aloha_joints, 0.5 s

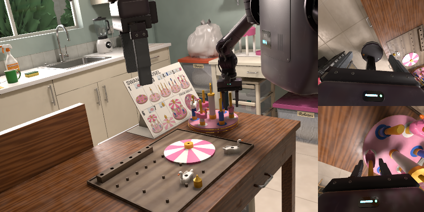R joints 80 119 -125 80 -48 12 -22, 66 -681 92, 0 0 -100, 97 -25 0, 46. L joints 149 30 -126 106 -77 46 167, 444 159 478, 0 0 -100, 21 -98 0, 110. Torso joints 807. Base. Camera 424 702 586, -1 -95 -31, -99 6 -13
[2.597, 0.527, -2.204, 1.846, -1.338, 0.807, 2.909, 1.00, 1.394, 2.082, -2.174, 1.399, -0.829, 0.204, -0.378, 0.42, 0.807, 0.000, 0.000, 0.000]

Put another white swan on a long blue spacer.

[2.601, 0.524, -2.204, 1.839, -1.343, 0.814, 2.902, 1.00, 1.275, 2.261, -1.828, 1.698, -1.065, 0.124, -0.258, 0.42, 0.805, 0.000, 0.000, 0.000]
